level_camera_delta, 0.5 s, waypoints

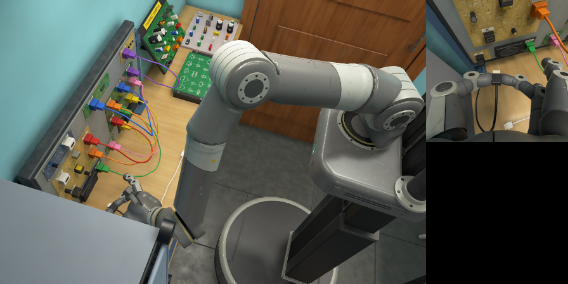R -179 963 403, -74 56 37, 52 13 84, 12, tips 0 -20 157, 30 94 177, 0 16 160, -30 94 177. Base. Camera 1946, 10 83 56, 99 -11 0

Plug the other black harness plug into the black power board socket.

R587512496478542471488t500505498i500499500m500490495r500499499 B501500499
